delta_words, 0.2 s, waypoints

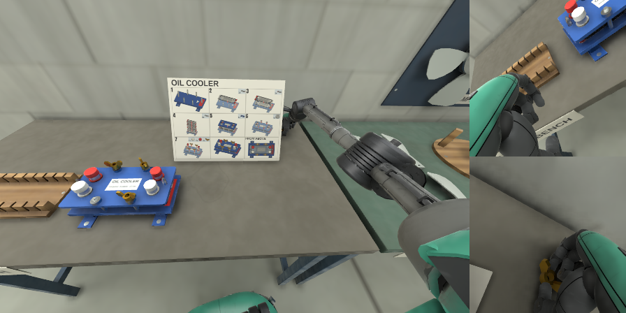R 258 450 665, -5 100 0, 14 0 99, 7, tips 17 30 107, 18 60 109, 6 44 74, -10 40 66, -22 39 59. L -511 318 29, 0 100 0, 9 0 -100, 27, tips 16 -18 107, 16 -76 108, 7 -43 74, -10 -40 66, -22 -39 60. Base. Head -15 36. Camera 1297, 2 68 73, 100 -3 0

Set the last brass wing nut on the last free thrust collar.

R right 0 tipaway 0 close 7t501507496i502493495m500500497r500500497l501500498 L right 0 cw 1 open 1t500500500i500500500m500500499r500500500l500499499 B500500500
